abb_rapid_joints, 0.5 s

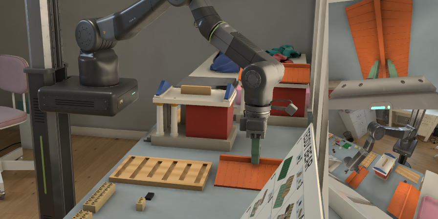R joints 24 75 44 0 60 -24, 667 -343 56, 0 0 -100, 1 -100 0, 24. Torso joints 541. Base. Camera 757 -1552 521, -27 93 -27, 96 27 -1
MoveAbsJ [24.1,75.1,44.3,0.0,60.4,-24.5], vmax, fine, tool0;
g_MoveTo 23.9;
Set_torso [541.4];
Set_base [0.0,0.0,0.0];

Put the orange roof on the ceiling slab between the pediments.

MoveAbsJ [24.1,73.5,44.8,0.0,61.4,-24.5], vmax, fine, tool0;
g_MoveTo 0.0;
